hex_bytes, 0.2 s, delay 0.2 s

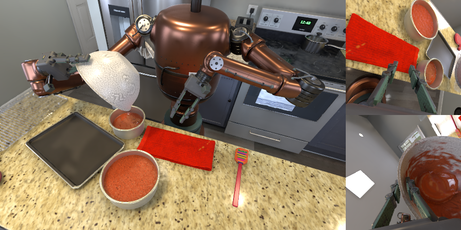R -270 322 573, 91 -31 -27, 39 87 29, 18. L 49 576 592, -47 83 -31, -88 -41 24, 37. Camera 712, 3 70 72, 100 -4 0

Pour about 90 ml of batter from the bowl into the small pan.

71A8669166B88596D2FF1800800800800800800BB2
